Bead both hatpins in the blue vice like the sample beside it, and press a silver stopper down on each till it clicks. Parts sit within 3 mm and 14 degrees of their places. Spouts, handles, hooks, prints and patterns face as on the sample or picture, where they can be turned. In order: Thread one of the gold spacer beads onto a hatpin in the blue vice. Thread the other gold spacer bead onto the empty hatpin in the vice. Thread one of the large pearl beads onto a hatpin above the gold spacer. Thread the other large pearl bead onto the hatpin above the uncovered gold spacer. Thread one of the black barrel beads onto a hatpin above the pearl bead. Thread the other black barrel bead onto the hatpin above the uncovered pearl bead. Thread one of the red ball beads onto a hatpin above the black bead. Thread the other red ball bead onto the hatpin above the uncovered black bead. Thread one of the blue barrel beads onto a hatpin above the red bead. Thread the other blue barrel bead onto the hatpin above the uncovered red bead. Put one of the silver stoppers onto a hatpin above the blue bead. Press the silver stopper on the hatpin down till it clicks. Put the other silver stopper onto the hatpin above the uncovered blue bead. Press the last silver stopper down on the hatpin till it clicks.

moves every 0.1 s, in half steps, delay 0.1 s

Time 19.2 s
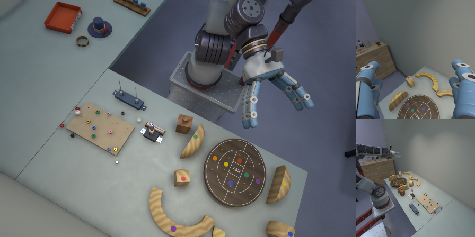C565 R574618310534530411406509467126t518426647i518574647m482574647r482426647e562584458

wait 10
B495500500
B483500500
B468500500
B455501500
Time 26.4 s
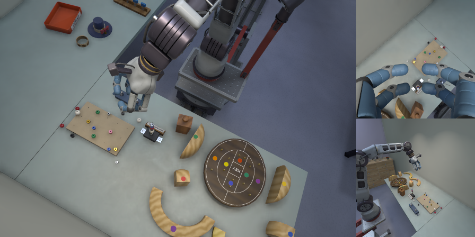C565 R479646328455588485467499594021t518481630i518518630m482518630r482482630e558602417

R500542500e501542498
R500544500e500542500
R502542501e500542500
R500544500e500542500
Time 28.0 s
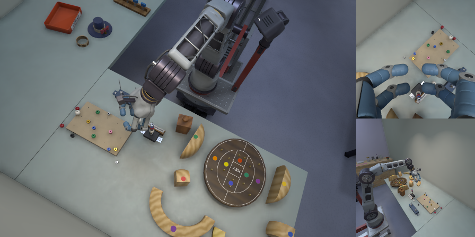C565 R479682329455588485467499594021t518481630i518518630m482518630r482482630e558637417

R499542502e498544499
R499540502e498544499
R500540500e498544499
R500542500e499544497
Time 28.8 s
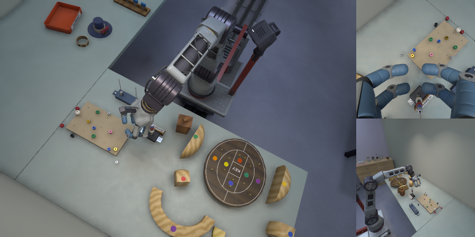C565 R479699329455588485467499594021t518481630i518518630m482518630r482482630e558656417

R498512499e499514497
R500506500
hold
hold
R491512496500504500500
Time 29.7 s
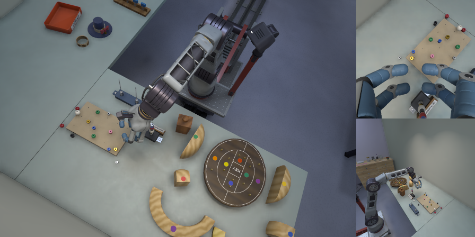C565 R475706327453587488474499596021t518481630i518518630m482518630r482482630e555662413

R443576475498530504500
R445576476498528504500
R452570479498524504500
R469554487499516502500
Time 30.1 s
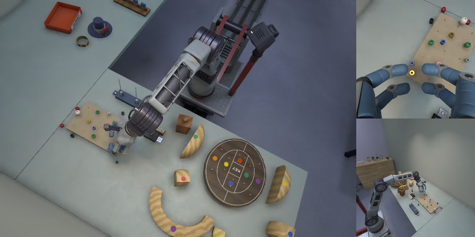C565 R463722322450586498495499600021t518481630i518518630m482518630r482482630e546669402

R483538493499510502500
R493520497
hold
hold
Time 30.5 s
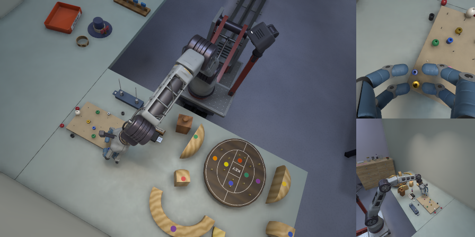C565 R458731320449586502504500600021t518481630i518518630m482518630r482482630e543672397

hold
R501510503
R501522503
R499524502
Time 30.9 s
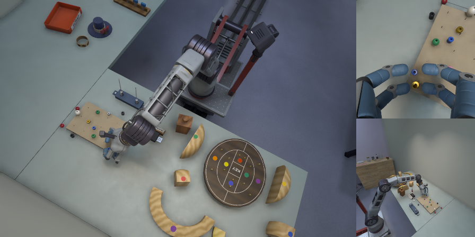C565 R458733320448586502504500600021t518481630i518518630m482518630r482482630e543672397

R500522500
R500518500
R500516500
R500510500
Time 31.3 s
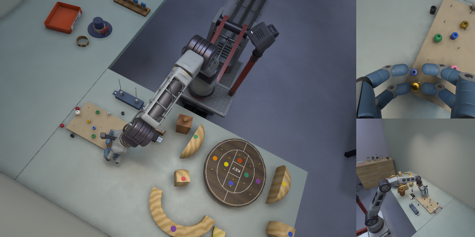C565 R458737320448586502504500600021t518481630i518518630m482518630r482482630e543672397

R500504500
hold
Rt500504500i500497500m500497500r500503500
Rt500506500i500495500m500495500r500505500
hold
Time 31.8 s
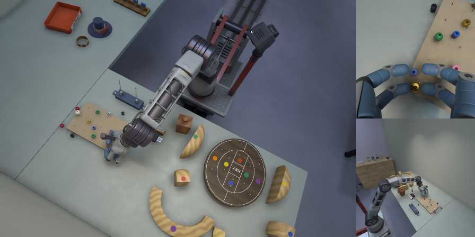C565 R458738320448586502503500600018t518483630i518517630m482517630r482483630e543672397

Rt500504500i500495500m500495500r500505500
Rt500503500i500495500m500500501r500500501
Rt500503500i500495500m500501500r500499500
Rt500503500i500495500
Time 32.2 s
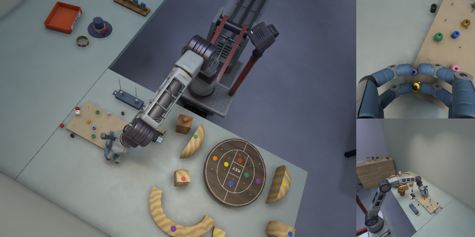C565 R458738320448586502503500600006t518489631i518511630m482514631r482486631e543672397

Rt500504500i500495500m500500499r500500499
Rt500504500i500495500
Rt500504500
Rt500504500
Rt500500499i500497498m500497499r500503499
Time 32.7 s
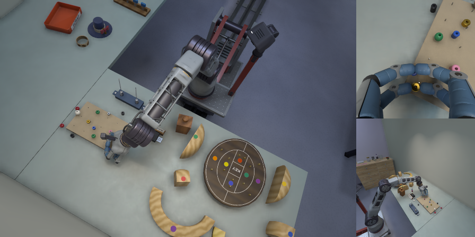C565 R458738320448586502503500600000t518493631i518506632m482515630r482485631e543672397

Rt500500498
Rt500501498i500495497m500496499r500505499
Rm500496499r500504499
hold
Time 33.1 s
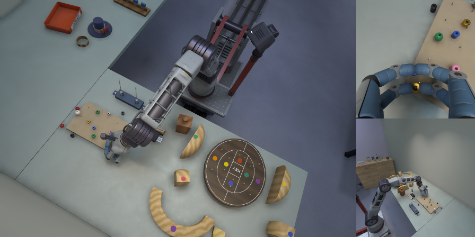C565 R458738320448586502503500600000t518492630i518505630m482513630r482487630e543672397

hold
R500492500
R499482502500498500500
R503468512500494500500
R508456527500490500500
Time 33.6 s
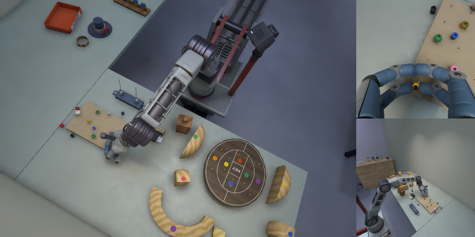C565 R458736320448586501503500600000t518492631i518505630m482513630r482487631e543672397

R515446550499482502500i500497499
R519442571499474502500
R523442584499470502500i500497498
R524446586499468502500t500501499
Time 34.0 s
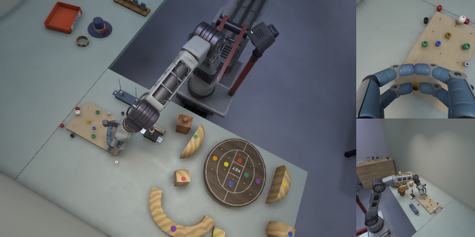C565 R461725330448585494490500599000t518492631i518505631m482513631r482487631e549665410

R526446585499468502500
R526446585499470502500
R526446585499470502500
R525446585499468502500
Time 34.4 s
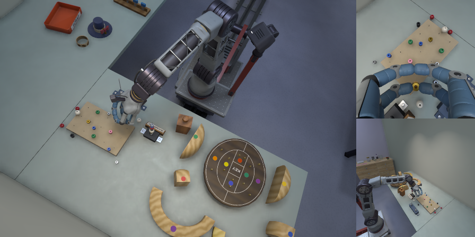C565 R466713349449584481467501594000t518492631i518505630m482513631r482487631e562657430

R524448580499470502500
R521452572502474501500
R515464556502480501500i500498499
R510476537500486500500
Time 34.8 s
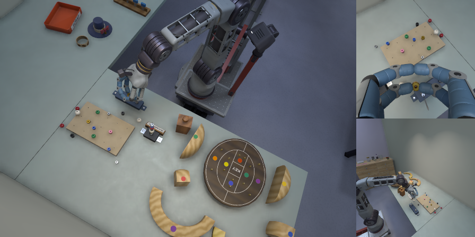C565 R472702366453583470447500585000t518492630i518505630m482513631r482487631e574656444

R505488518500492500500
R502496505
hold
hold
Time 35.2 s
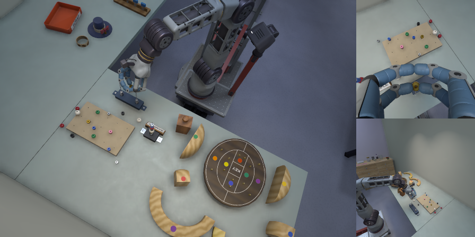C565 R473699371455583467441500581000t518492630i518505630m482513631r482487631e578656447

hold
R508504506
R517510512
R519512512
R514514508
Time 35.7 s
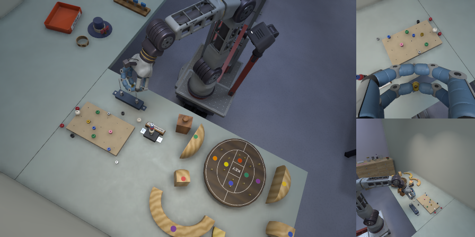C565 R476700373455583467441500581000t518492630i518505630m482513631r482487631e580656448

R507514505
R502516501t500501499
R500520500
R500526500499500502500
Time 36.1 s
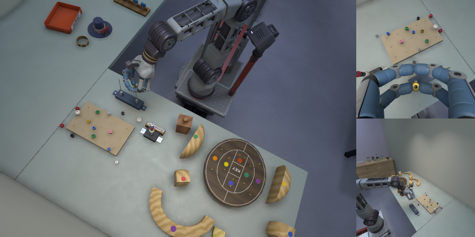C565 R477703373455583467441500581000t518492630i518505630m482513631r482487631e581656450

R500538500498500504500i500498498
R502550501496500505500
R501560503494500508500
R501564503493500510500
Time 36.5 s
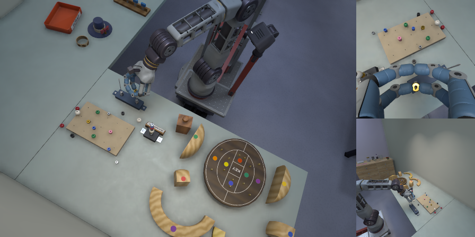C565 R477714373451580465441500581000t518492630i518505630m482512630r482487631e583656451

R502566501494500508500i500498499
R502562501495500507500
R501548503496500505500
R501532503498500504500
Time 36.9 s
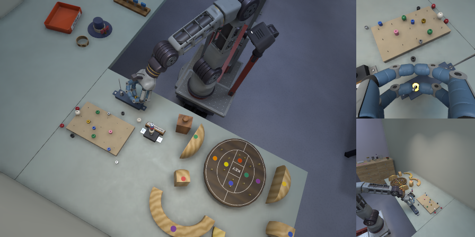C565 R477727374447576462441500581000t518492630i518505630m482512630r482487631e584656452

R502516501499500502500
hold
R500502500
hold
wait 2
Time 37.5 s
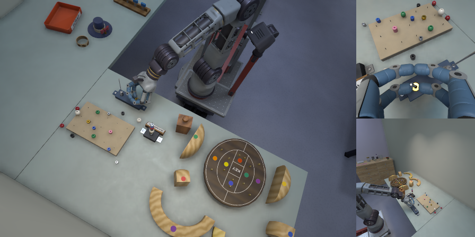C565 R477729374447575462441500581000t518492630i518505630m482512630r482487631e584656451

Ri500499499m500498499
Rt500497500i500504500m500501499r500500499
Rt500491501i500511501m500504500r500496500
Rt500489501i500514500m500506500r500495500
Rt500492500r500495500
Ri500506500r500497500
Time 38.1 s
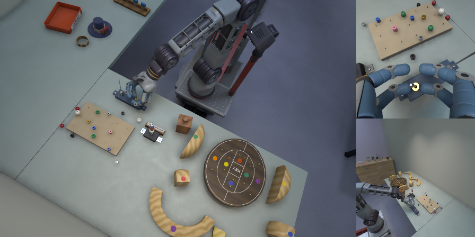C565 R477729374447575462441500581017t518482631i518516630m482516630r482483631e584656451

hold
Rt500501500i500500501
R500498500
Ri500499500
hold
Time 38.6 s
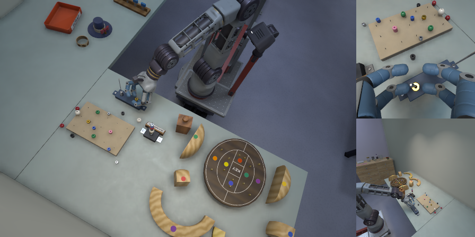C565 R477729374447575462441500581021t518482631i518519631m482518630r482481630e584656451

hold
R500484500
R500464500
R500440500
R498420499
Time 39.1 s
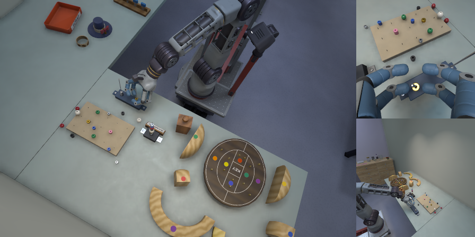C565 R477725374447575462441500581021t518482631i518518631m482518630r482481630e585657452

R494406498500502500500
R488404493500504500500
R465418481501510498500
R439442469502516494500
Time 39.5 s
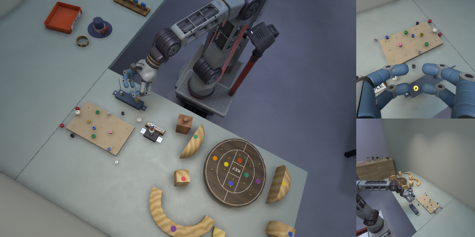C565 R476706373446575462442500582021t518482631i518518631m482518630r482481630e586657453

R421478462503522493500
R413510458503524493500
R416536457502526494500
R419550461502526494500
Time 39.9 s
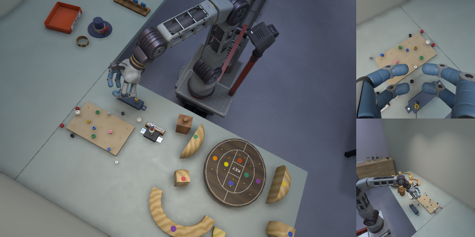C565 R460700366445579472455500589021t518482631i518518631m482518630r482481630e569656441

R423558462502526494500
R425562466502526494500
R427564467502526494500
R428564465502524494500
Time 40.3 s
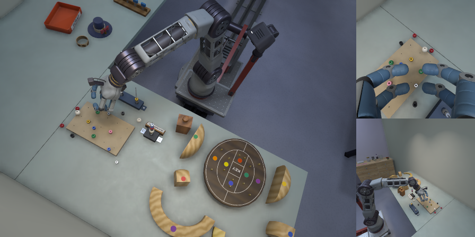C565 R443712358445582484474501596021t518482631i518518631m482518630r482481630e552660426

R434564467502522494500
R442560473502520494500
R460548481502514496500
R479536489501508498500
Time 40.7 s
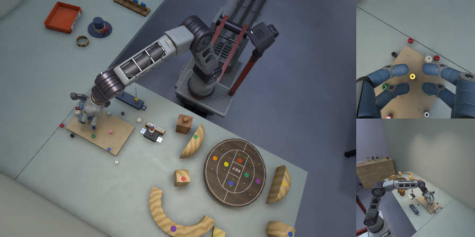C565 R429726351448585495490500600021t518482631i518518631m482518630r482481630e535668413

R491518496
hold
hold
hold
